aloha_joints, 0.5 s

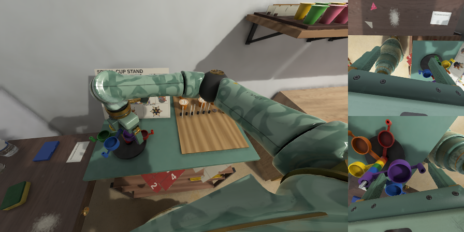R joints 86 6 -83 91 121 -118 4, 420 37 192, 0 0 -100, -87 -50 0, 96. L joints 112 78 -83 116 -130 141 -131, 361 387 346, 0 0 -100, 89 -45 0, 110. Torso joints 382. Base. Camera 125 -28 577, 62 -24 -75, -36 -93 0
[1.961, 1.368, -1.454, 2.032, -2.271, 2.454, -2.281, 1.00, 1.494, 0.104, -1.447, 1.586, 2.109, -2.066, 0.066, 0.87, 0.382, 0.000, 0.000, 0.000]

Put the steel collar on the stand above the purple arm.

[1.958, 1.369, -1.454, 2.032, -2.270, 2.450, -2.280, 1.00, 1.510, 0.364, -1.371, 1.735, 2.206, -2.155, -0.031, 0.78, 0.382, 0.000, 0.000, 0.000]
